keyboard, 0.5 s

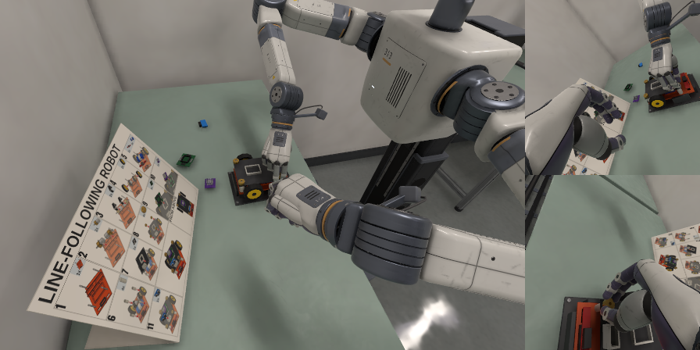R 78 569 534, 1 100 1, -19 1 -98, 10, tips 16 32 124, 23 56 125, 6 59 125, -10 43 56, -22 42 51. L 64 401 282, -21 94 27, 56 34 -75, 26, tips 15 -26 125, 24 -67 125, 7 -67 126, -10 -40 66, -21 -39 60. Base. Camera 657, 3 73 68, 100 -4 0

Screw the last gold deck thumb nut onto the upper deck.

R> a3 s1 e48 x10 thumb -1 0 0 L> x1
